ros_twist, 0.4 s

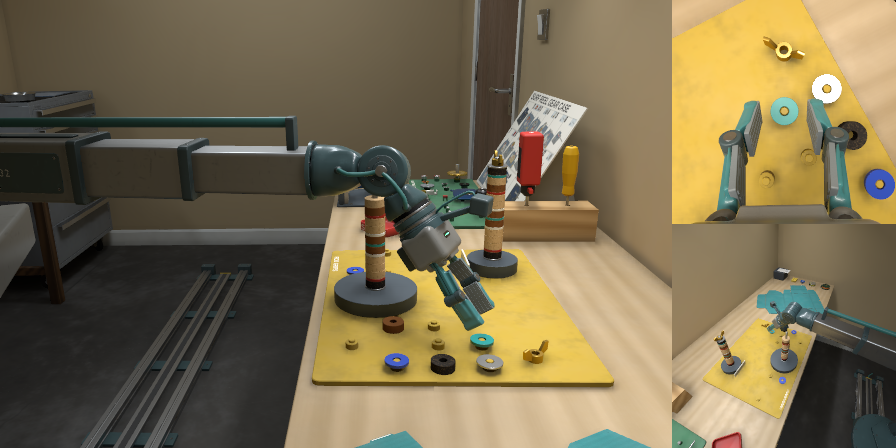R 824 -437 63, 43 -43 -80, -70 -71 0, 42. Base. Camera 448 -1092 424, 25 92 -30, 96 -27 -3

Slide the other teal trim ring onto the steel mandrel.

twist: {linear: {x: 0.009, y: -0.007, z: -0.048}, angular: {x: 0.00, y: 0.00, z: 0.00}}
gripper: {position: 0.042}
cmd_vel: {linear: {x: 0.000, y: 0.000}, angular: {z: 0.000}}
